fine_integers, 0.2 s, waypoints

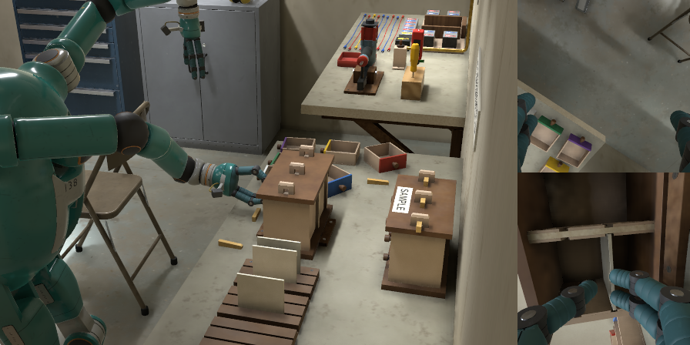R 607 104 78, 98 -17 -13, -12 5 -99, 11, tips 0 -15 146, 12 14 146, -12 14 147. L 352 465 284, 0 0 -100, -41 91 0, 126, tips 0 75 145, 12 -74 147, -12 -74 147. Base. Camera 763 -1442 885, -10 89 -44, 99 11 -2
60715,10357,7840,-11831,14505,-12484,1128,0,-1476,14566,1151,1362,14630,-1152,1361,14661,35200,46516,28412,-6564,30684,-50,12610,0,7513,14545,1152,-7403,14656,-1151,-7403,14656,0,0,0

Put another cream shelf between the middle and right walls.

58233,3663,9032,-10313,17921,-11303,1334,0,-1576,14566,1152,1462,14630,-1151,1393,14672,35189,46531,28452,-6554,30611,-12,12610,0,7514,14544,1152,-7403,14656,-1151,-7404,14655,76,10,2
